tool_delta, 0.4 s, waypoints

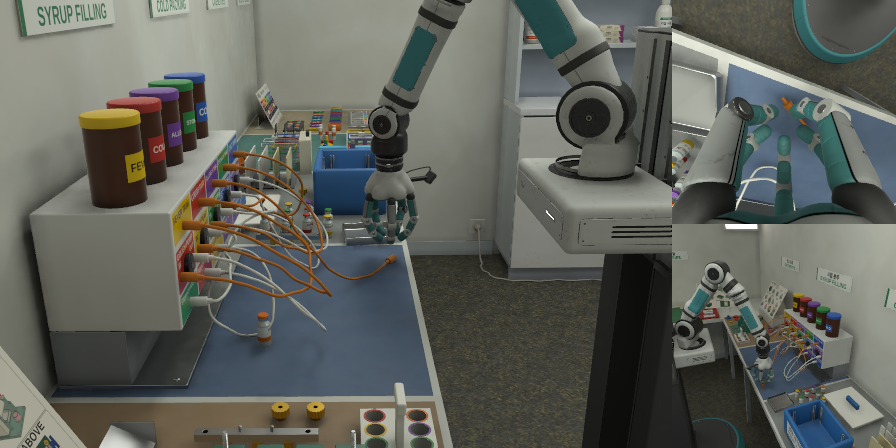R 109 510 1401, 2 100 3, -57 3 -82, 33, tips 0 -24 147, 24 -8 147, 14 20 147, -14 20 147, -23 -8 146. Base. Camera 1375, -1 33 94, 100 2 0

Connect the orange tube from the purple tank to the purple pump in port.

R508510537501500498499t500500500i500500500m500500500r500500500l499500500 B500500500
